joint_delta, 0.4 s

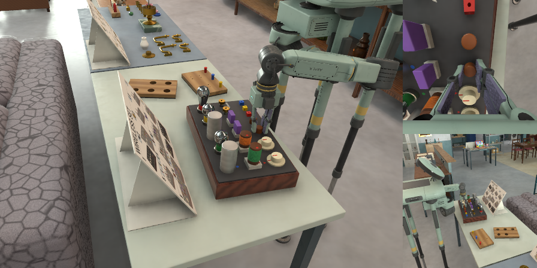R joints -116 98 74 134 73 96 79, 447 244 94, 0 0 -100, -99 15 0, 24. Torso joints 616. Base. Camera 960 1015 727, -29 -75 -60, -94 34 3

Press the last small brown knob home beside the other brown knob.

R500501498500499501500510 B500500500
